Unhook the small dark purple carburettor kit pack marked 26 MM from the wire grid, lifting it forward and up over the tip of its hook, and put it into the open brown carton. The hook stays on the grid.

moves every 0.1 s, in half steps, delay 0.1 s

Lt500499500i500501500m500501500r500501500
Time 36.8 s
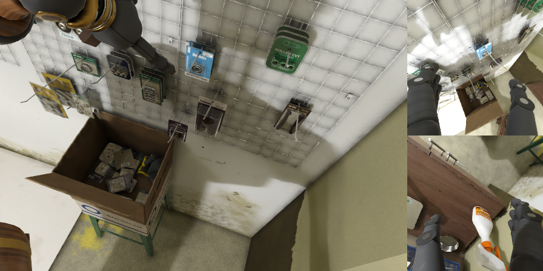C558 R617692209500600500465500594126t500425645i523574647m500574647r477574647e541662181 L486592361535573559564527428126t500576645i523426647m500426647r477426647e385579335

L501506496t500491500i500509500m500509500r500509500
L506518492499502502500t500488500i500512500m500512500r500512500
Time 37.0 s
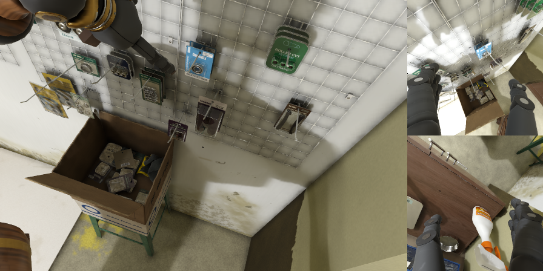C558 R617692209500600500465500594126t500425645i523574647m500574647r477574647e541662181 L486592361535573559564527428126t500575645i523427647m500427647r477427647e385579335

L515536486497504503500t500489500i500511500m500511500r500511500
L526556479495504505500t500492500i500511500m500511500r500511500
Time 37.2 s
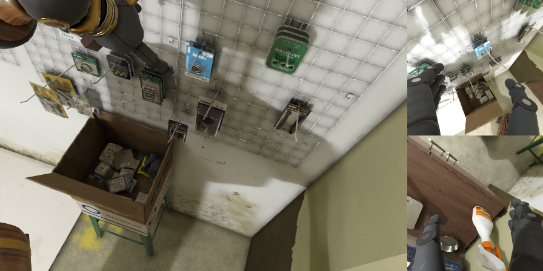C558 R617692209500600500465500594126t500425645i523574647m500574647r477574647e541661181 L487594360535574558563528427112t500566645i523436647m500436647r477436647e386580336

L530574474493506506500t500493500i500509500m500509500r500509500
L533586469491508506500t500494500i500504500m500504500r500504500
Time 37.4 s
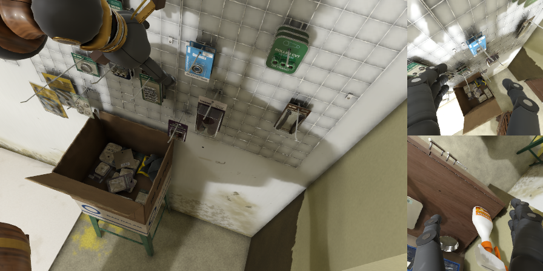C558 R617692209500600500465500593126t500425645i523574647m500574647r477574647e541661181 L490601358534576556561528426102t500562646i523442647m500442647r477442647e388581338

L537594466489508507500t500494500i500503500m500503500r500503500
L535596466491508506500t500501500i500502500m500502500r500502500
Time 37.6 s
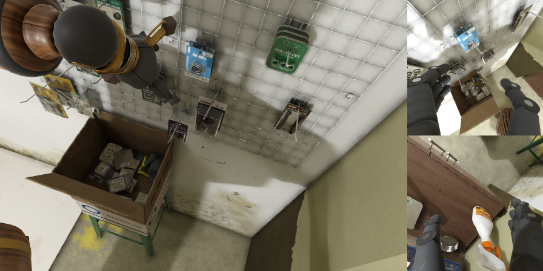C558 R617692209500600500465500593126t500425645i523574647m500574647r477574647e541662181 L493609355534578553559526423096t500559646i523445647m500445647r477445647e392585341

L532594465491510504500t500490501i500509500m500509500r500509500
L533594467490512502500t500497499i500501500m500501500r500501500
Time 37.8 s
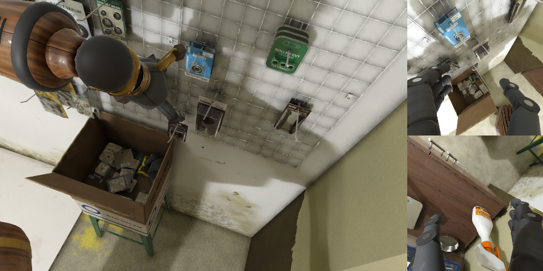C558 R617692209500600500465500593126t500425645i523574647m500574647r477574647e541661181 L497622350533581548555525420094t500558646i523447647m500447647r477447647e395585343

L531594469490514501500t500489500i500505500m500505500r500505500
L531596469490516501500t500501499i500497500m500497500r500497500
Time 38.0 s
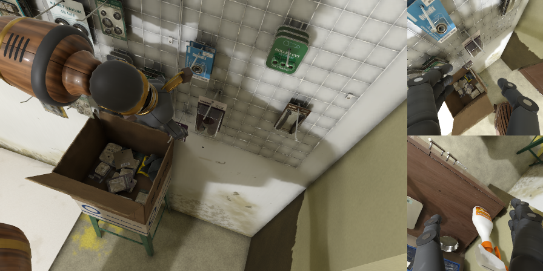C558 R617692209500600500465500593126t500425645i523574647m500574647r477574647e541661181 L500630347534582545552523418085t500553646i523450647m500450647r477450647e398588345

L532596471489516499500
L532596471491518496500
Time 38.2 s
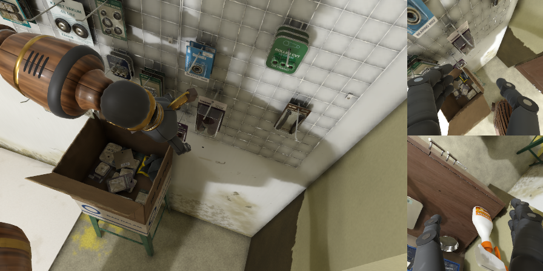C558 R617692210500600500465500593126t500425645i523574647m500574647r477574647e541662181 L505644343537585538546519413084t500552646i523450647m500450647r477450647e401593347

L534594473490520494500
L535594476490522492500
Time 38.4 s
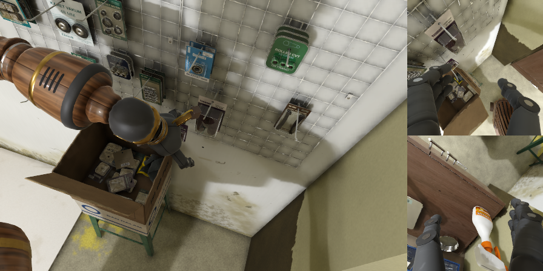C558 R617692209500600500465500593126t500425645i523574647m500574647r477574647e541662181 L508655340541585532540515409088t500554645i523448647m500448647r477448647e403598349

L534592481489522490500
L533590485489522488500
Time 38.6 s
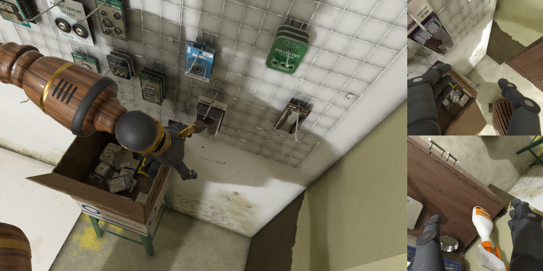C558 R617692209500600500465500593126t500425645i523574647m500574647r477574647e541661181 L512665337546585525532510406089t500554645i523448647m500448647r477448647e405598350

L530586488488524487500
L526582489488526485500
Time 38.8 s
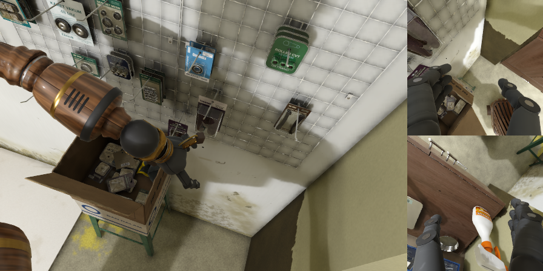C558 R617692209500600500465500593126t500425645i523574647m500574647r477574647e541661181 L516675336551584518525505403089t500554645i523448647m500448647r477448647e408598350

L521574493490524484500
L514562497490522486500
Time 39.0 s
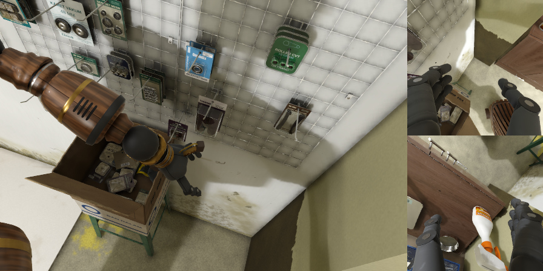C558 R617692209500600500465500593126t500425645i523574647m500574647r477574647e541662181 L518684335558581509516500401089t500554645i523448647m500448647r477448647e410600351

R500498498 L507546496491518488500
L503530497494512491500
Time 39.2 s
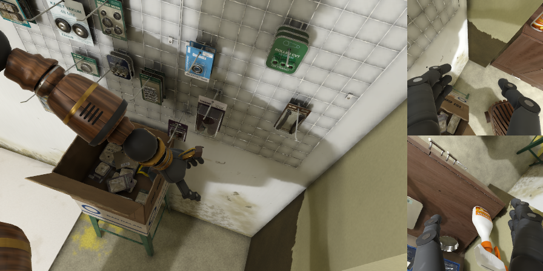C558 R617692209500600500465500593126t500425645i523574647m500574647r477574647e541661181 L520690334562579501507496400089t500554645i523448647m500448647r477448647e413599352

L500516500497506495500
L500504500500502498500
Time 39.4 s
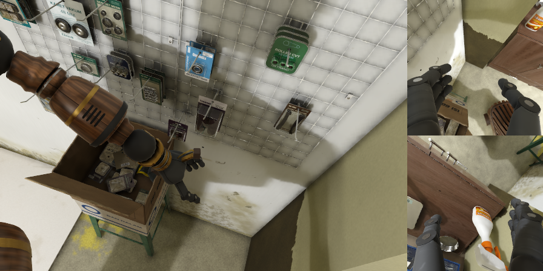C558 R617692209500600500465500593126t500425645i523574647m500574647r477574647e541662180 L520693334564577497504493400089t500554645i523448647m500448647r477448647e413601352

hold
hold
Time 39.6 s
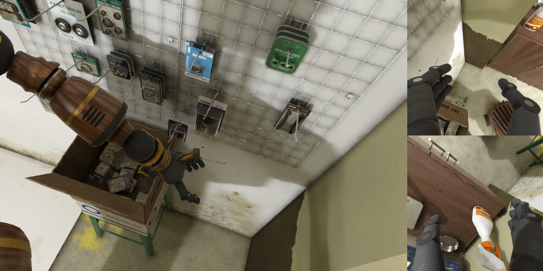C558 R617692209500600500465500593126t500425645i523574647m500574647r477574647e541662180 L520694334564576497503493400089t500554645i523448647m500448647r477448647e413601352

hold
hold
L498502499498502499500
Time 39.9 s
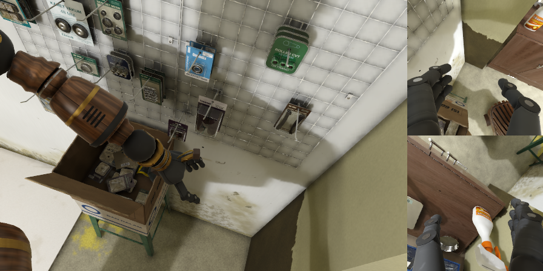C558 R617692209500600500465500593126t500425645i523574647m500574647r477574647e541661180 L520693334564576497503493400089t500554645i523448647m500448647r477448647e413601352

L499506494495504497500
L499512490492506494500
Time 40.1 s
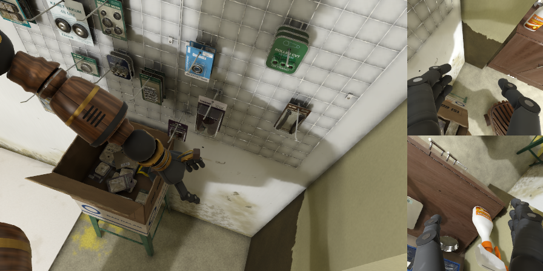C558 R617692209500600500465500593126t500425645i523574647m500574647r477574647e541661180 L520694333565576496503493400089t500554645i523448647m500448647r477448647e413602352

L499516488489506490500
R500500500 L498516486488508487500
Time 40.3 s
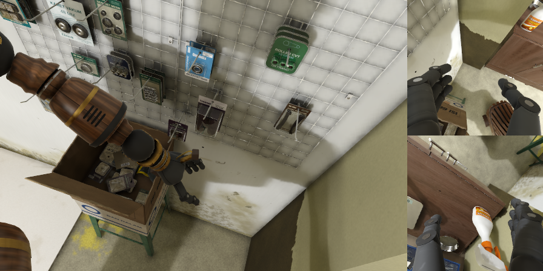C558 R617692209500600500465500593126t500425645i523574647m500574647r477574647e541661180 L520695332566575493500490401089t500554645i523448647m500448647r477448647e413602352

L497516486487508483500
L496516491486506479500
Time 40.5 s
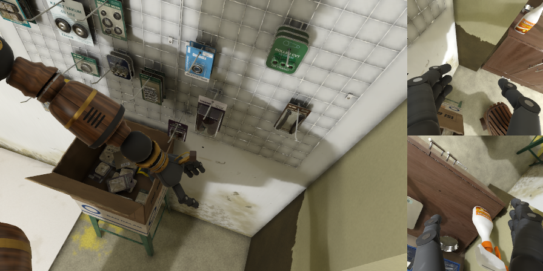C558 R617692209500600500465500593126t500425645i523574647m500574647r477574647e541661180 L520697331569571487497485401089t500554645i523448647m500448647r477448647e411606352

L493516496485504475500
L491514504489502472500e474540494
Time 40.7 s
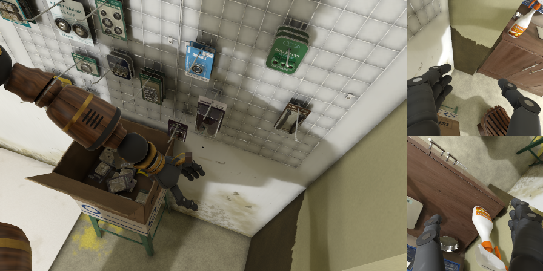C558 R617692209500600500465500593126t500425645i523574647m500574647r477574647e541661181 L520698330574564482493481402089t500554645i523448647m500448647r477448647e408610352

L487512514492496469500e469542491
L482508525495492466500e466542488
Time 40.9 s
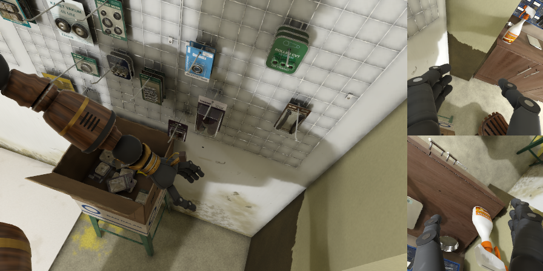C558 R617692209500600500465500593126t500425645i523574647m500574647r477574647e541661181 L519700329579558479491477403089t500554645i523448647m500448647r477448647e405614351

L475508538499486465500e463542485
L466508546504482466500e461540483
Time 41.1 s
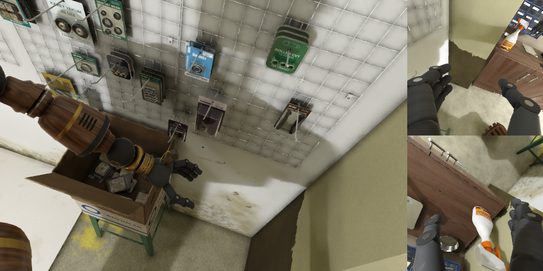C558 R617692209500600500465500593126t500425645i523574647m500574647r477574647e541661181 L517701333587544480490476403089t500554645i523448647m500448647r477448647e402619350

L458508554508478467500e460538479
L449506561513474470500e459534477
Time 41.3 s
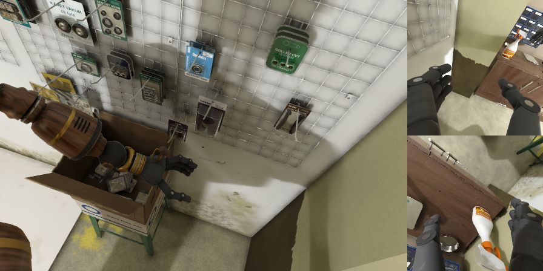C558 R617692209500600500465500593126t500425645i523574647m500574647r477574647e541661181 L515701336592536485493478403089t500554645i523448647m500448647r477448647e398623348

L442508564516470473500e459530477
L435508562517468477500e461528477
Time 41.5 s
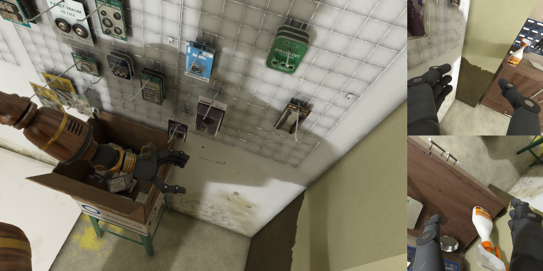C558 R617692209500600500465500593126t500425645i523574647m500574647r477574647e541661181 L509702345597522497501483401089t500554645i523448647m500448647r477448647e393627346

L434508558518470483500e463524476
L435506554519472487500
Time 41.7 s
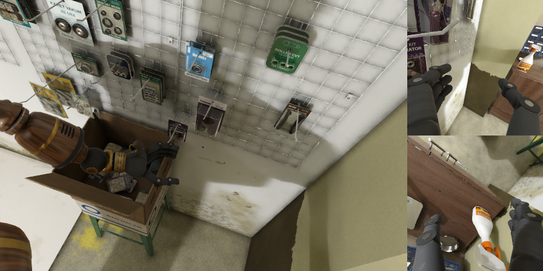C558 R617692209500600500465500593126t500425645i523574647m500574647r477574647e541662181 L502703352599513510511489401089t500554645i523448647m500448647r477448647e389629344

L439504545516474490500
L445504535514478492500
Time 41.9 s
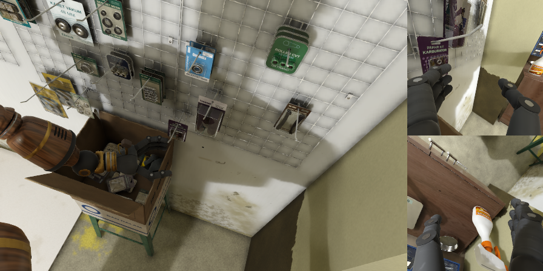C558 R617692209500600500465500593126t500425645i523574647m500574647r477574647e541661181 L496703357598509518519494402089t500554645i523448647m500448647r477448647e386632341

L459502527511484495500
L472502518508488498500
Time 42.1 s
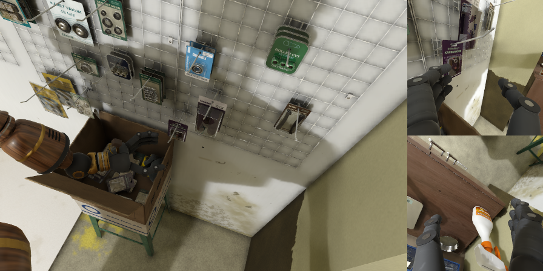C558 R617692209500600500465500593126t500425645i523574647m500574647r477574647e541661181 L488704363595503530530500404089t500554645i523448647m500448647r477448647e383633340

L487500507
hold
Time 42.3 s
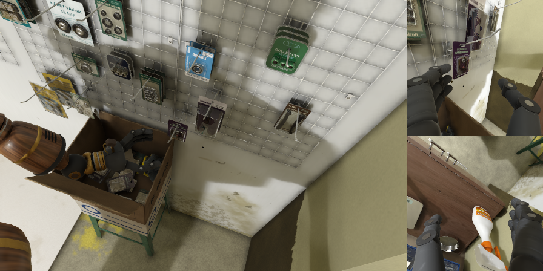C558 R617692209500600500465500593126t500425645i523574647m500574647r477574647e541661181 L485704365594501534534503406089t500554645i523448647m500448647r477448647e382633339

L500498500
hold
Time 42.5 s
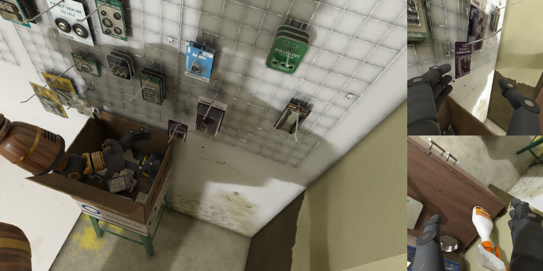C558 R617692209500600500465500593126t500425645i523574647m500574647r477574647e541661181 L485704365594501535535503406089t500554645i523448647m500448647r477448647e382633339

hold
L509502510500498500500t500494500i500504500m500504500r500504500
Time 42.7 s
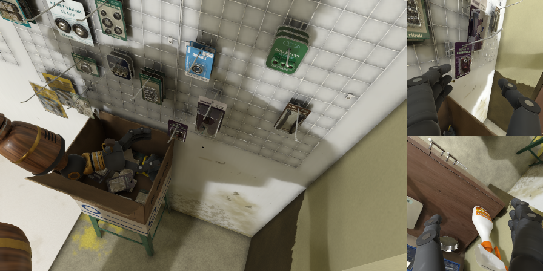C558 R617692209500600500465500593126t500425645i523574647m500574647r477574647e541661181 L485704365594501535535503406089t500554645i523448647m500448647r477448647e382632339

L519502524498496500500
L529504542497494503500i500504500m500504500r500504500
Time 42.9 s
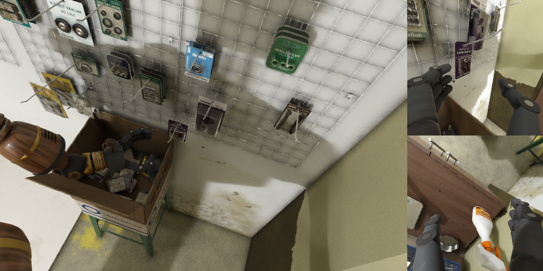C558 R617692209500600500465500593126t500425645i523574647m500574647r477574647e541661181 L485704366594501535535503406087t500553645i523448647m500448647r477448647e381634338

L541506554497492505500i500504500m500504500r500504500
L556506556495490505500i500504500m500504500r500504500
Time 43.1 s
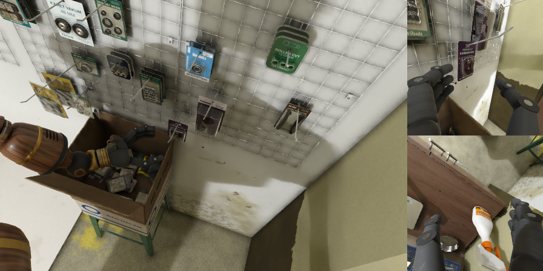C558 R617692209500600500465500593126t500425645i523574647m500574647r477574647e541661181 L487705369593502536536503407082t500550645i523451647m500451647r477451647e381638337

L564506550495490505500t500499500
L565502537497492503500t500502500i500500499m500500499r500500499
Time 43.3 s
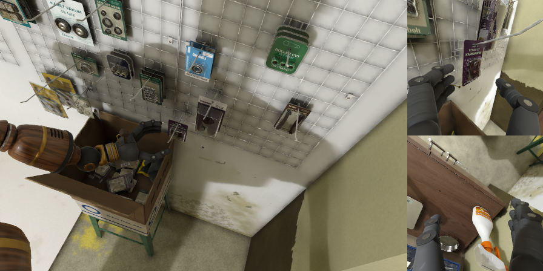C558 R617692209500600500465500593126t500425645i523574647m500574647r477574647e541661181 L492705375592504539539502408079t500549645i523453647m500453647r477453647e381645334

L558498524497494503500t500497500i500502500m500502500r500502500
L543498514499496502500t500498500i500501500m500501500r500501500
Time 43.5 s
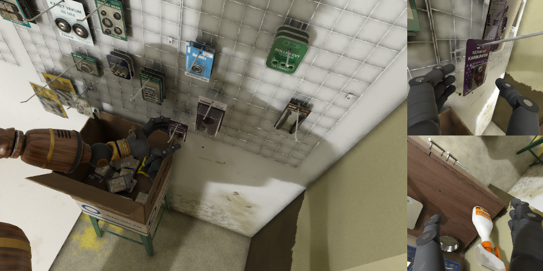C558 R617692209500600500465500593126t500425645i523574647m500574647r477574647e541661181 L502706381590506543543501410077t500549645i523454647m500454647r477454647e383654331

L529498507t500497500i500502500m500502500r500502500
L513498503t500499500i500499500m500499500r500499500
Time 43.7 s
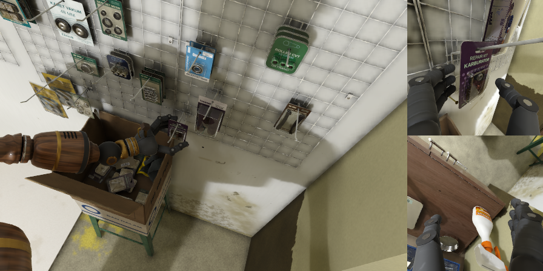C558 R617692209500600500465500593126t500425645i523574647m500574647r477574647e541661181 L506706383589507544544500410076t500549645i523455647m500455647r477455647e386659329

L502498501i500499500m500499500r500499500
hold
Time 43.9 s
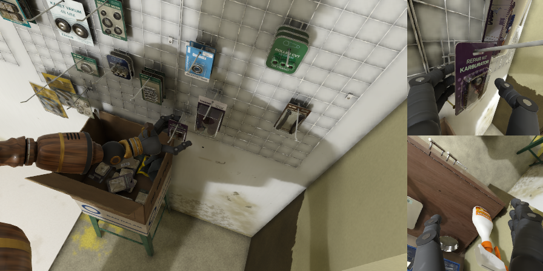C558 R617692209500600500465500593126t500425645i523574647m500574647r477574647e541661181 L509706383589507545545501411074t500547645i523456647m500456647r477456647e387661328

hold
hold
L502500501t500497500i500504500m500504500r500504500
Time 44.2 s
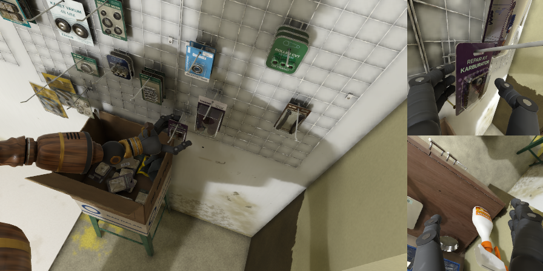C558 R617692209500600500465500593126t500425645i523574647m500574647r477574647e541661181 L509706384589507545545501411075t500547645i523455647m500455647r477455647e387661329

L502500501500498500500t500489500i500512500m500512500r500512500
L502498501i500512500m500512500r500512500
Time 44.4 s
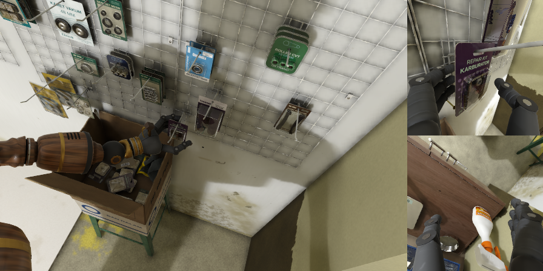C558 R617692209500600500465500594126t500425645i523574647m500574647r477574647e541661181 L509706384589507545545501410074t500547645i523455647m500455647r477455647e387661328

L500498500t500489500i500512500m500512500r500512500
Lt500488500i500512500m500512500r500512500
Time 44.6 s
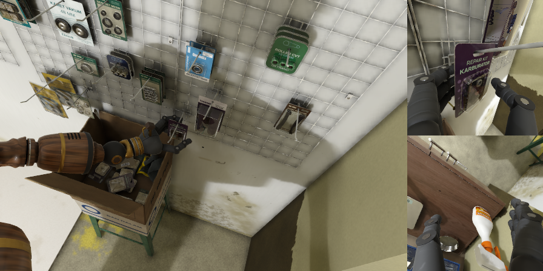C558 R617692209500600500465500593126t500425645i523574647m500574647r477574647e541661181 L509706384589507545545501411059t500540645i523464647m500464647r477464647e387662328

Lt500488500i500512500m500512500r500512500
Lt500487500i500512500m500512500r500512500
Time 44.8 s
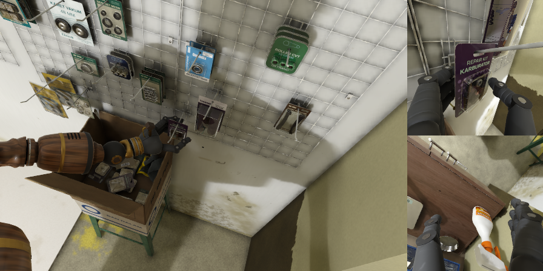C558 R617692209500600500465500593126t500425645i523574647m500574647r477574647e541661181 L509706384589507545545501411047t500535645i523470647m500470647r477470647e387661328

Lt500487500i500512500m500512500r500512500
Lt500487500i500512500m500512500r500512500
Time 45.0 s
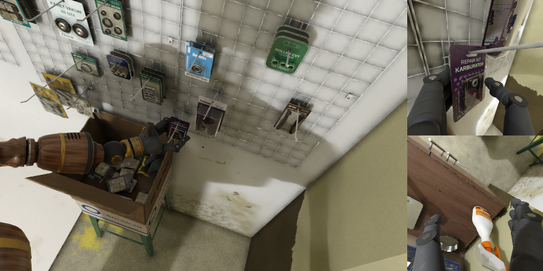C558 R617692209500600500465500593126t500425645i523574647m500574647r477574647e541661181 L509706384589507545545501411033t500528645i523477647m500477647r477477647e387661328

Lt500488500i500506500m500506500r500506500
Lt500493500i500506500m500506500r500506500
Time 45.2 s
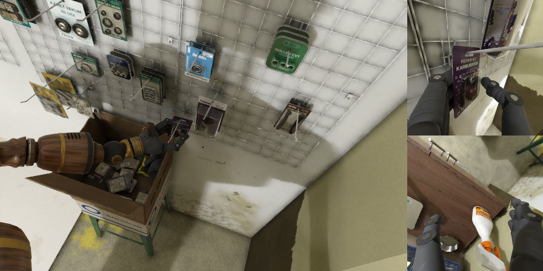C558 R617692209500600500465500593126t500425645i523574647m500574647r477574647e541661181 L509706384589507545545501411015t500519646i523486647m500486647r477486647e387661328

Lt500498499i500502499m500501499r500501499
Lt500496497i500504498m500503498r500502499
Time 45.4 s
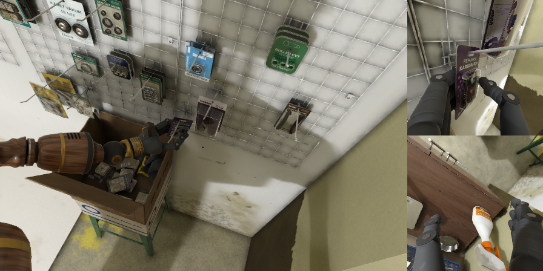C558 R617692209500600500465500593126t500425645i523574647m500574647r477574647e541661181 L509706384589507545545501411011t500516646i523486647m500487647r477488647e387661328

Lt500493496i500505497m500504498r500503498
L500498498t500491496i500505498r500504499
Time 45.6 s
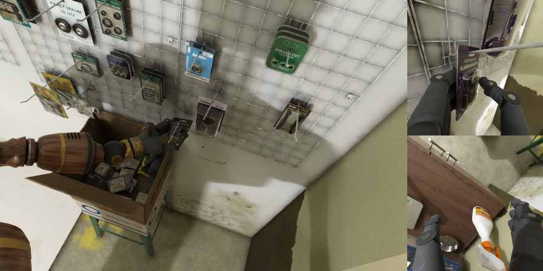C558 R617692209500600500465500593126t500425645i523574647m500574647r477574647e541661181 L509706384589507545545501411010t500516645i523487647m500488646r477488646e387661328

L497496486m500504499
L491492473
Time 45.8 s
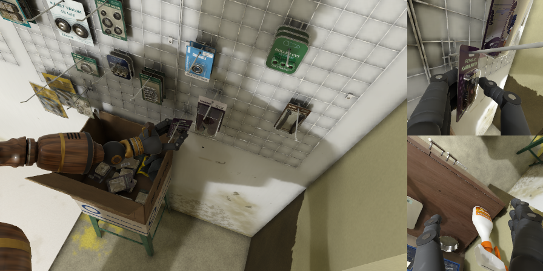C558 R617692209500600500465500593126t500425645i523574647m500574647r477574647e541661181 L509706384589507545545500411009t500515645i523488646m500488646r477489646e387661328

L487484458500498500500i500505499
L482480445
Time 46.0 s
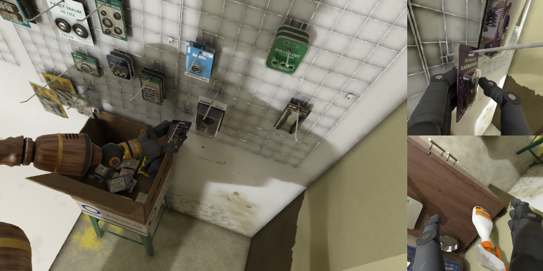C558 R617692209500600500465500593126t500425645i523574647m500574647r477574647e541661181 L508705380589507546546501411009t500515645i523487646m500488646r477489646e386659329

L480478439501498498500
L482478437501498498500
